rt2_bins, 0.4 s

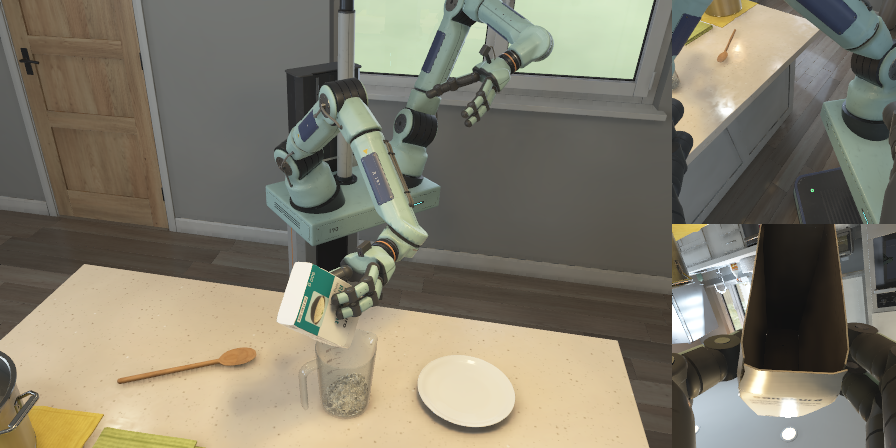R 752 -544 257, 37 -93 -3, 89 35 29, 43, tips 0 -32 176, 15 33 178, -15 33 178. L 387 61 430, -17 -85 -50, -98 17 5, 152, tips 0 92 177, 15 -91 178, -15 -91 178. Camera 1475 -984 906, -73 46 -50, 53 85 0

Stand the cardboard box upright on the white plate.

0 128 130 128 123 128 128 209 128 128 128 128 128 128 128 128 128 128 128 128 128 128 128 0 128 128 128 128 128 128 128 128 128
